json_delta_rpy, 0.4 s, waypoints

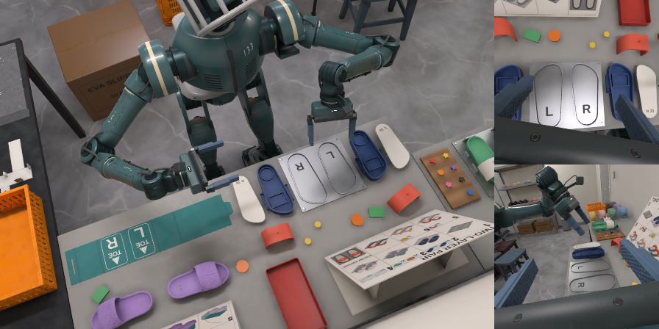R 419 -121 326, -2 100 -7, 100 2 6, 110. L 436 204 257, 49 -13 -86, -25 -97 0, 110. Base. Camera 929 -213 1364, -42 12 -90, 36 93 -4

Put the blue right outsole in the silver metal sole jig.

{"right": {"position": {"x": 2.2, "y": 5.1, "z": -8.7}, "rotation": {"roll": -1.3, "pitch": -0.2, "yaw": 0.0}, "grip": 0.64}, "left": {"position": {"x": -0.1, "y": -0.7, "z": 0.3}, "grip": 0.96}, "base": {"forward": -0.2, "left": -0.3, "turn_left": 0.0}}
